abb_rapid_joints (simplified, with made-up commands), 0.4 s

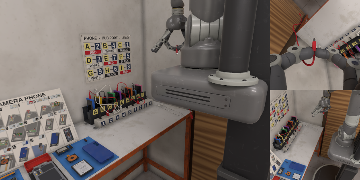R joints 63 -4 16 127 -15 59 -106, 334 -284 1221, 8 -8 -99, 73 69 0, 1, tips 0 -15 157, 30 126 156, 0 9 160, -30 106 171. Torso joints 904. Base. Camera -153 535 1267, 68 -68 -27, -72 -70 -4
MoveAbsJ [62.5,-4.1,16.0,127.2,-14.5,58.8,-106.5], v10, fine, tool0;
g_MoveTo 1.1;
Set_thumb [0.0,-15.0,157.2];
Set_index [30.3,126.3,155.5];
Set_middle [0.0,9.4,159.6];
Set_ring [-30.3,106.4,171.3];
Set_torso [903.9];
Set_base [0.0,0.0,0.0];

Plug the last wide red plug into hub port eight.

MoveAbsJ [60.4,-1.7,17.3,122.5,-15.6,60.1,-106.2], v100, fine, tool0;
g_MoveTo 0.0;
Set_thumb [0.0,-1.7,149.2];
Set_index [30.3,125.5,156.0];
Set_middle [0.0,-10.9,145.6];
Set_ring [-30.3,112.3,166.8];
Set_base [0.0,-0.1,0.0];
